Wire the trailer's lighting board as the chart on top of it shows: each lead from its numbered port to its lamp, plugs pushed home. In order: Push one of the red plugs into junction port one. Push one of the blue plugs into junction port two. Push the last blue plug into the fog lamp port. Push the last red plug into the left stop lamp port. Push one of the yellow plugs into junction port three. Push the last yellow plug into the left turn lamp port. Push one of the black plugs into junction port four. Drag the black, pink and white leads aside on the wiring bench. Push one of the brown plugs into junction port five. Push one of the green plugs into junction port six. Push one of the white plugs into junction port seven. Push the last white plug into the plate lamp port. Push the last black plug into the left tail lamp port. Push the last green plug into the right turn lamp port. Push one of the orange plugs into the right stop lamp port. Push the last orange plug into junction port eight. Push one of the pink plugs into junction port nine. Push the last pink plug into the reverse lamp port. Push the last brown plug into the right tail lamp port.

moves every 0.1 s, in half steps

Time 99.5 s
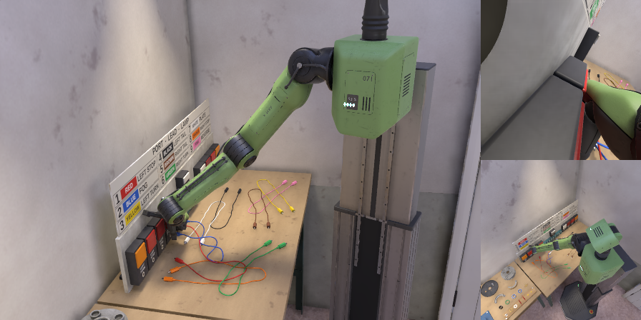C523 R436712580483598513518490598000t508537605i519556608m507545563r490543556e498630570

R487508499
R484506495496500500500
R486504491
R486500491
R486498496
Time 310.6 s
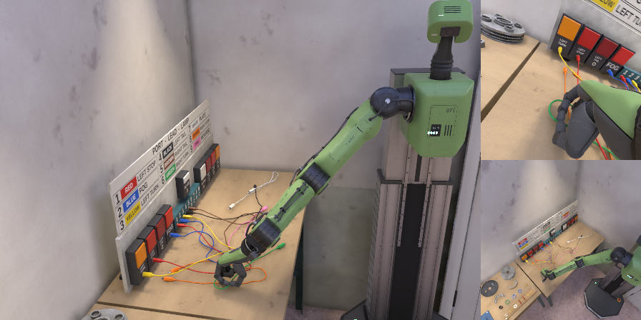C523 R487718518493599489411499546000t518537606i522549608m507544568r490540561e556658572

R538452474503510495500m500500497
R543454473t499504498i498495497m500500497r500501497
R546458472498498499500t500505498i500494496m500500497
R550464470498492499500t501506497i501493495r500501498
R553468467498488499500t501507497m500501498r500501498
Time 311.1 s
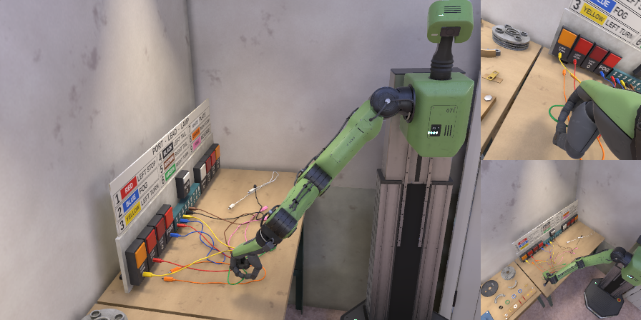C523 R500706510495599488411501545000t517536606i520549608m507544564r490541557e558659572

R555472466497488498500t501508496i502492494
R553476465498486496500r500501499
R549478467498486496500t501507497m500501499r500501499
R542480470498488496500t500504498i501495496
R533486478497492498500t500504499i501496497m500500501r500500501
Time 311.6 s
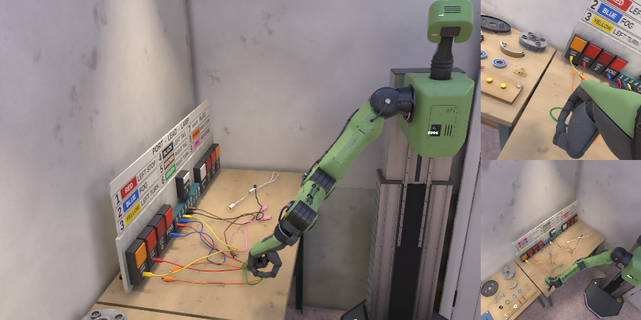C523 R513700502499599485406504534000t517537606i519550608m507545563r490543555e561662571

R524490484498494499500
R513494491i501495497m500499502
R505498496500498500500r500500501
hold
hold
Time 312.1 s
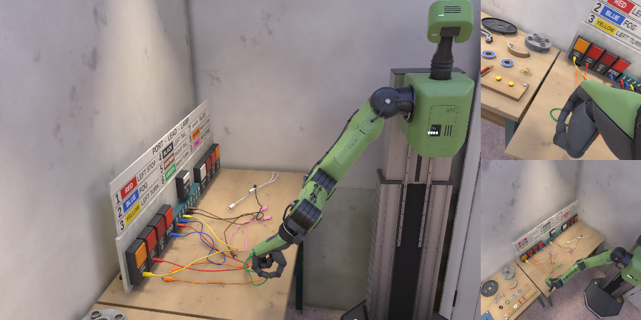C523 R515699500500599484405505531000t517537606i519550608m507544565r490543557e562662570

hold
hold
R501494498
R500482500e499486497
R500470500e500470500
R500460500e500460500
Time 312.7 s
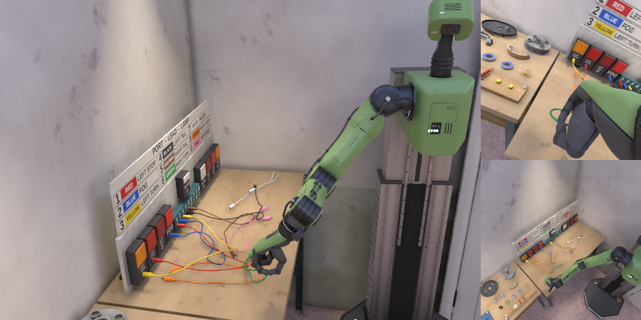C523 R515695500500599484405505531000t517537606i519550608m507544565r490543557e562659570

R502454501e498458499
R502450501e498458499
R500452500e498458499
R500456500e498458499
R500458500e500458500
